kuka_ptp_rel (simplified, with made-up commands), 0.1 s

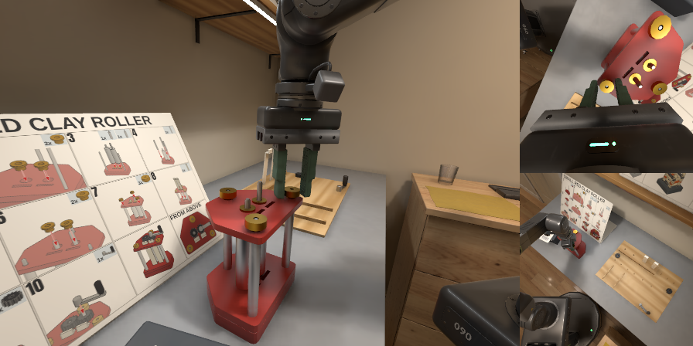R joints 16 22 95 0 63 -109, 440 -176 169, -1 0 -100, 100 6 -1, 32. Torso joints 424. Base. Camera 561 150 291, -20 -94 -28, -98 19 4

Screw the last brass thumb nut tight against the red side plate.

PTP_REL {A1 -0.06, A2 -0.09, A3 0.11, A4 -0.04, A5 -0.04, A6 -11.41}
GRIP(0.1)
